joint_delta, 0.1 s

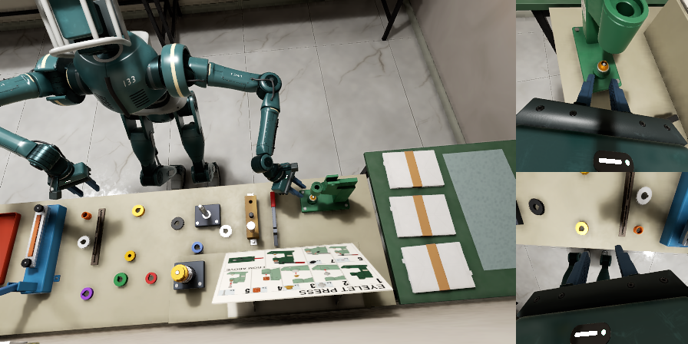R joints 128 34 -120 110 -68 68 -130, 436 -120 222, 13 6 -99, 28 -96 -2, 46. L joints 14 76 -23 97 -152 78 -93, 442 624 84, 29 67 -68, 92 -39 0, 28. Torso joints 365. Base. Camera 816 489 1159, -40 -2 -92, 6 100 -5

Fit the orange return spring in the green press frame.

R471553460534430455457500 L501500500500501501499500 T499 B500500500
